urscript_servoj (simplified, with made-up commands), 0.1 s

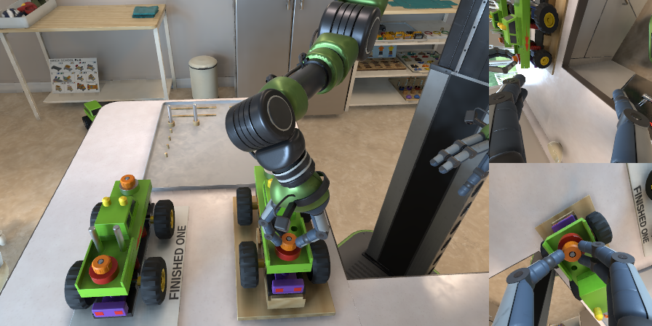R joints -18 46 46 37 -99 82, 657 33 1085, 1 -4 -100, 51 -86 4, 18, tips 0 -17 143, 12 19 145, -12 18 145. L joints -21 -41 145 0 -100 1, 298 141 1100, 65 -24 -72, -68 25 -69, 126, tips 0 75 145, 12 -74 147, -12 -74 147. Torso joints 831. Base. Camera 965 287 1567, -49 -61 -63, -78 63 0
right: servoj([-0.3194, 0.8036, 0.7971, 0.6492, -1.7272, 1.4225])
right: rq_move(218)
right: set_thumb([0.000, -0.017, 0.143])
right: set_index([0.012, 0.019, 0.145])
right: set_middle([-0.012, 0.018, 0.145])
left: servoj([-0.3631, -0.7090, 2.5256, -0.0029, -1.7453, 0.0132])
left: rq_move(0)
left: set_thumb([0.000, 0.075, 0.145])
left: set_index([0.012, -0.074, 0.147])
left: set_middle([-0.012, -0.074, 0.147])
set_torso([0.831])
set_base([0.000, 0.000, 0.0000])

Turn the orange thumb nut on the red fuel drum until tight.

right: servoj([-0.3166, 0.7054, 0.9779, 0.6535, -1.5651, 1.7584])
right: rq_move(247)
right: set_thumb([0.000, 0.006, 0.132])
right: set_index([0.012, -0.002, 0.137])
right: set_middle([-0.012, -0.002, 0.137])
left: servoj([-0.3635, -0.7094, 2.5250, -0.0031, -1.7442, 0.0136])
set_base([0.000, 0.000, 0.0003])
